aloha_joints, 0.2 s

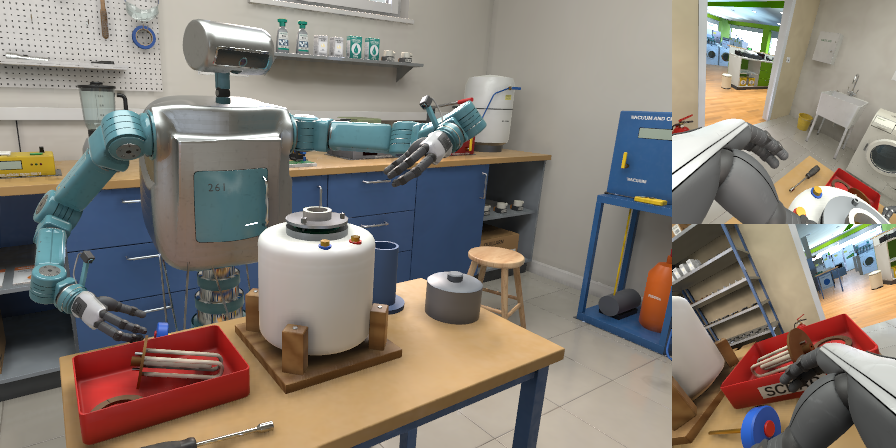R joints -33 29 19 111 112 -42 -18, 321 -275 765, 17 88 -43, 98 -19 0, 74, tips 15 3 124, 21 91 126, 4 91 125. L joints 97 47 -71 68 134 -70 6, 582 182 1101, -41 -71 -58, -86 50 0, 74, tips 15 -2 125, 22 -91 125, 4 -92 126. Torso joints 245. Base. Camera 1330 -410 1243, -82 51 -26, 52 85 3
[1.686, 0.816, -1.233, 1.179, 2.346, -1.224, 0.097, 0.77, 0.015, -0.002, 0.125, 0.022, -0.091, 0.125, 0.004, -0.092, 0.126, -0.579, 0.506, 0.323, 1.939, 1.963, -0.733, -0.313, 0.77, 0.015, 0.003, 0.124, 0.021, 0.091, 0.126, 0.004, 0.091, 0.125, 0.245, 0.000, 0.000, 0.000]

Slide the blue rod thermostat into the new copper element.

[1.686, 0.817, -1.232, 1.180, 2.346, -1.224, 0.096, 0.78, 0.015, -0.002, 0.125, 0.022, -0.091, 0.125, 0.004, -0.092, 0.126, -0.540, 0.479, 0.268, 1.905, 1.933, -0.716, -0.337, 0.77, 0.015, 0.002, 0.124, 0.021, 0.091, 0.126, 0.004, 0.092, 0.125, 0.245, 0.000, 0.000, 0.000]
